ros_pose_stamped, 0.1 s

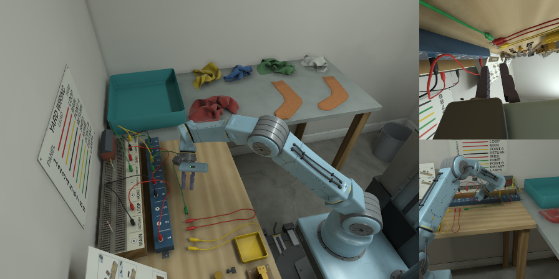R 595 -231 82, 21 76 -61, -96 27 0, 17. Base. Camera 624 348 865, -14 -71 -69, -98 20 0
pose: {position: {x: 0.5953, y: -0.2309, z: 0.0817}, orientation: {x: -0.540, y: 0.717, z: 0.267, w: 0.350}}
gripper: {position: 0.0174}
base: {forward: 0.0000, left: 0.0000, turn_left: 0.000}

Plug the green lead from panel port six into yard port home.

pose: {position: {x: 0.5966, y: -0.2309, z: 0.0633}, orientation: {x: -0.536, y: 0.711, z: 0.276, w: 0.363}}
